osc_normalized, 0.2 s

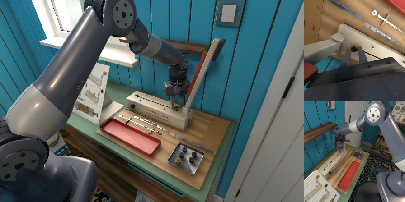R 470 -391 104, 0 0 -100, -17 99 0, 24. Base. Camera -168 -311 600, 81 4 -59, 1 -100 -6

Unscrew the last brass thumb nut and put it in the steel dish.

[0.005, 0.001, -0.004, 0.001, 0.000, -0.014, 0.56, 0.000, 0.000, 0.000]
